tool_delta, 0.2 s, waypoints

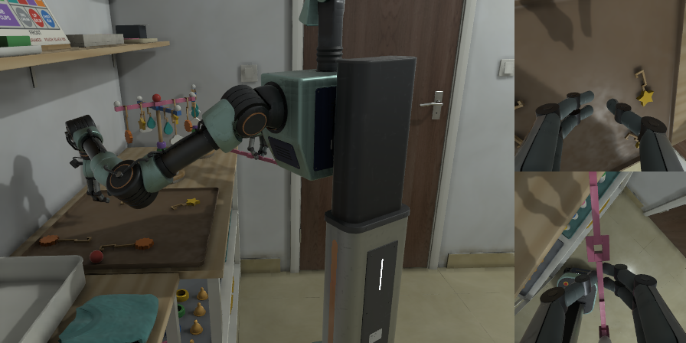R -6 491 1624, 0 100 1, 71 -1 70, 2, tips 0 -10 145, 12 9 146, -12 9 146. L -492 480 1185, 8 97 23, 28 -24 93, 18, tips 0 18 146, 12 -17 146, -12 -17 147. Base. Camera 1390, -1 33 94, 100 2 0

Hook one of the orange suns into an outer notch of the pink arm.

R500500500500500500498t500524487i500480489m500481490 L518440500510502487501t500501500i500500500m500500500 B500500500
